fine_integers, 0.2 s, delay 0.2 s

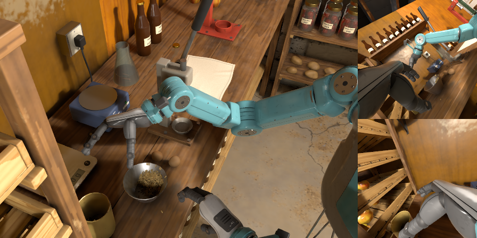R 674 -335 181, 58 64 -51, 74 -67 0, 96, tips 15 -13 123, 21 104 125, 4 106 125. L 522 -154 128, 25 -57 -78, -27 73 -63, 67, tips 15 -5 124, 21 -88 126, 5 -88 125. Camera 703 201 826, -26 -65 -71, -93 36 1
67371,-33472,18134,-22214,-9887,-12663,9600,1490,-1272,12277,2138,10429,12473,384,10597,12540,52229,-15390,12793,-5228,27779,-9698,6724,1514,-548,12446,2129,-8792,12561,453,-8750,12500

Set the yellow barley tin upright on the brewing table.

done
